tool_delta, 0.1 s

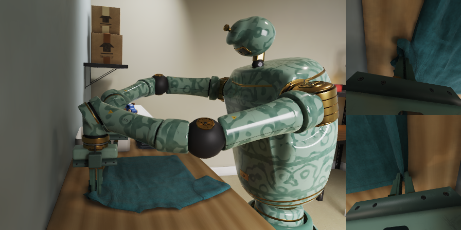R -212 323 919, -1 100 -1, -97 -1 -25, 8. L -193 322 656, 1 100 0, 97 -1 23, 3. Base. Camera 337, 1 16 99, 100 -5 0

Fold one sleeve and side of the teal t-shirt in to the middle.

R500497503501500501495 L500500502500500500499
